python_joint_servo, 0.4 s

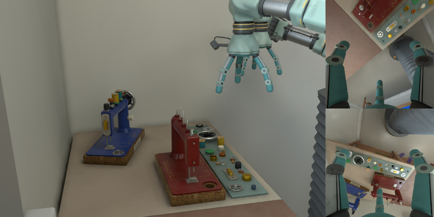R joints 109 34 -79 106 -118 134 118, 431 -143 331, 0 0 -100, 0 100 0, 142, tips 0 -82 147, 71 41 147, -71 41 147. L joints 121 30 -105 73 -108 123 -91, 554 216 356, 0 0 -100, 0 -100 0, 142, tips 0 82 147, 71 -41 147, -71 -41 147. Torso joints 349. Base. Camera 732 1262 600, 5 -96 -29, -100 -5 -3
right.servo_j([1.902, 0.588, -1.374, 1.857, -2.052, 2.337, 2.055])
right.gripper.move(0.142)
right.move_thumb(0.000, -0.082, 0.147)
right.move_index(0.071, 0.041, 0.147)
right.move_middle(-0.071, 0.041, 0.147)
left.servo_j([2.112, 0.530, -1.824, 1.279, -1.886, 2.155, -1.594])
left.gripper.move(0.142)
left.move_thumb(0.000, 0.082, 0.147)
left.move_index(0.071, -0.041, 0.147)
left.move_middle(-0.071, -0.041, 0.147)
torso.move(0.349)
base.move(0.000, 0.000, 0.000)

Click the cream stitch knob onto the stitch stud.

right.servo_j([1.905, 0.591, -1.370, 1.867, -2.050, 2.340, 2.061])
left.servo_j([2.117, 0.535, -1.821, 1.291, -1.886, 2.156, -1.587])
base.move(0.083, 0.045, -0.049)
